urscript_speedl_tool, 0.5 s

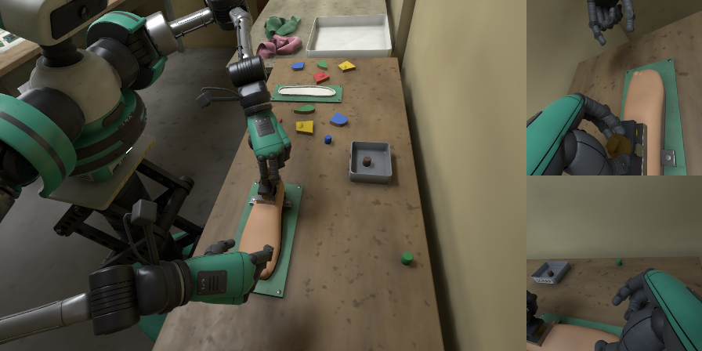R -76 451 286, 18 64 75, 97 0 -23, 33, tips 15 14 124, 15 79 126, 6 44 74, -10 40 66, -21 40 59. L -46 482 491, 0 100 1, -30 -1 95, 22, tips 16 -27 124, 25 -63 125, 7 -65 125, -10 -41 57, -22 -41 52. Base. Camera 595, -8 70 71, 99 11 0

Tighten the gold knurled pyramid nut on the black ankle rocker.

speedl(in_tool([0.000, 0.000, 0.000, 0.00, 0.00, 0.00]), a=5) # right
rq_move(168) # right
set_thumb([0.000, 0.000, 0.000]) # right
set_index([0.000, 0.000, 0.000]) # right
set_middle([0.000, 0.000, 0.000]) # right
set_ring([0.000, 0.000, 0.000]) # right
set_little([0.000, 0.000, 0.000]) # right
speedl(in_tool([0.000, 0.000, -0.004, 0.04, 0.00, 1.82]), a=5) # left
rq_move(235) # left
set_thumb([0.000, 0.000, 0.000]) # left
set_index([0.000, 0.000, 0.000]) # left
set_middle([0.000, 0.000, 0.000]) # left
set_ring([-0.002, -0.001, -0.001]) # left
set_little([-0.001, -0.002, -0.002]) # left
set_base([0.000, 0.000, 0.000])
